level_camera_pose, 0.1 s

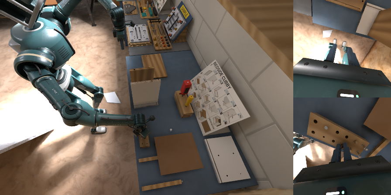R -30 839 258, 0 100 -1, 75 -1 -66, 9. L -161 600 798, -1 100 0, 18 1 -98, 34. Base. Camera 1712, 1 85 53, 100 -1 0
R493710315500600499575499434009 L460650450499600500518501402034 B500500500

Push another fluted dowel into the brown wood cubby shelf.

R493710314500600499575499434000
